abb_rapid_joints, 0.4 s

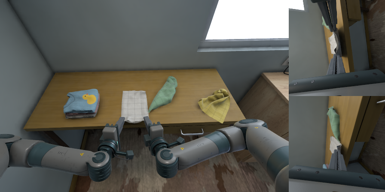R joints 46 28 -103 132 -28 -96 4, 498 -32 891, 89 20 -40, -41 0 -91, 2. L joints 45 36 -102 135 -29 -92 4, 500 87 892, 90 -18 -41, -41 0 -91, 2. Torso joints 766. Base. Head -3 49. Camera 132 -3 1488, 66 -3 -75, -5 -100 0
T_ROB_R: MoveAbsJ [45.7,28.0,-102.9,132.3,-27.9,-95.7,3.8], vmax, fine, tool0;
T_ROB_R: g_MoveTo 2.3;
T_ROB_L: MoveAbsJ [44.6,36.0,-101.7,135.4,-29.2,-92.0,4.1], vmax, fine, tool0;
T_ROB_L: g_MoveTo 2.2;
Set_torso [765.8];
Set_base [0.0,0.0,0.0];
Set_head [-2.9,48.7];

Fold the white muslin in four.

T_ROB_R: MoveAbsJ [52.8,28.4,-91.2,136.0,0.4,-96.0,1.1], vmax, fine, tool0;
T_ROB_R: g_MoveTo 0.0;
T_ROB_L: MoveAbsJ [53.3,36.4,-91.4,139.1,0.8,-92.5,1.2], vmax, fine, tool0;
T_ROB_L: g_MoveTo 0.0;
Set_base [-0.1,0.0,0.0];
